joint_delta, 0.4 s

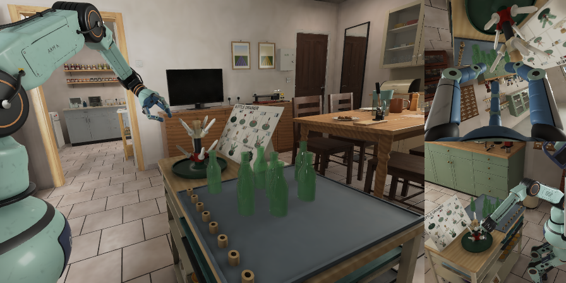R joints -50 44 70 -50 89 88, 465 302 260, 33 -68 -66, 81 -15 56, 39, tips 0 -27 147, 24 14 147, -24 14 146. Torso joints 232. Base. Camera 70 -529 344, 59 77 -23, 78 -62 -6

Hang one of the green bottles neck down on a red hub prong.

R509496655424503492501t500500500i501500499m500500500 B500500500
